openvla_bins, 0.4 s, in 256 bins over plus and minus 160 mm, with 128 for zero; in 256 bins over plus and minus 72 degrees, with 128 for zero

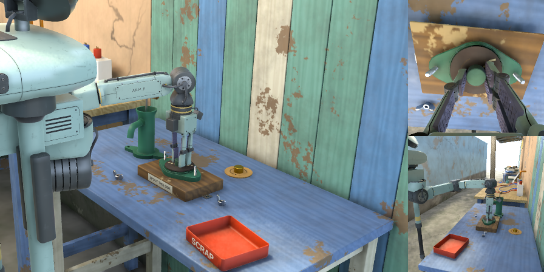R -74 68 1690, -4 94 34, 72 26 -64, 30. Base. Camera 727, 4 -94 -34

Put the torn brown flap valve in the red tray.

133 104 105 128 128 128 0 128 128 128
